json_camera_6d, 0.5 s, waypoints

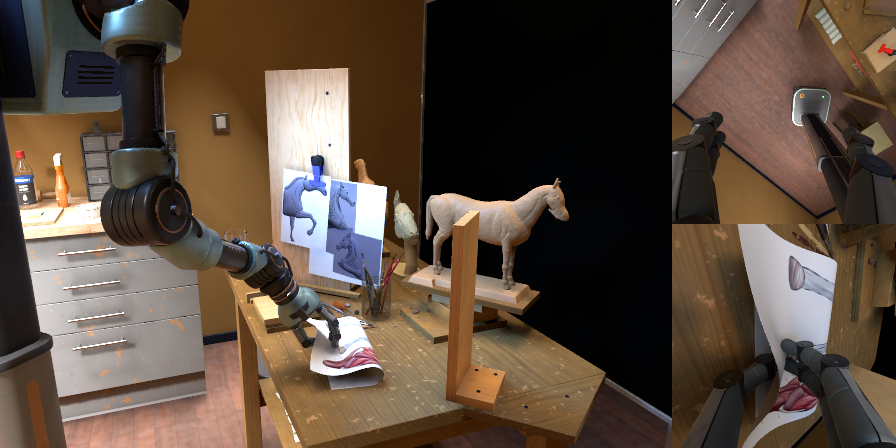R -14 251 1118, 56 72 40, 77 -64 6, 0, tips 0 -7 146, 12 4 148, -12 5 147. L -687 -341 1247, 1 97 25, 90 10 -42, 126, tips 0 75 145, 12 -74 147, -12 -74 147. Camera 1353, -1 -97 -25
{"right": {"position": [-0.014, 0.251, 1.118], "rotation": [-0.301, -0.277, 0.912, 0.770, -0.635, 0.061], "gripper": 0.000, "thumb": [0.000, -0.007, 0.146], "index": [0.012, 0.004, 0.148], "middle": [-0.012, 0.005, 0.147]}, "left": {"position": [-0.687, -0.341, 1.247], "rotation": [0.427, -0.233, 0.874, 0.904, 0.096, -0.416], "gripper": 0.126, "thumb": [0.000, 0.075, 0.145], "index": [0.012, -0.074, 0.147], "middle": [-0.012, -0.074, 0.147]}}

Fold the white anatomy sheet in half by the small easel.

{"right": {"position": [-0.007, 0.270, 1.127], "rotation": [-0.281, -0.240, 0.929, 0.818, -0.566, 0.101], "gripper": 0.000, "thumb": [0.000, 0.003, 0.142], "index": [0.012, -0.005, 0.143], "middle": [-0.012, -0.004, 0.144]}, "left": {"position": [-0.687, -0.341, 1.247], "rotation": [0.427, -0.233, 0.873, 0.904, 0.097, -0.416], "gripper": 0.126, "thumb": [0.000, 0.075, 0.145], "index": [0.012, -0.074, 0.147], "middle": [-0.012, -0.074, 0.147]}}
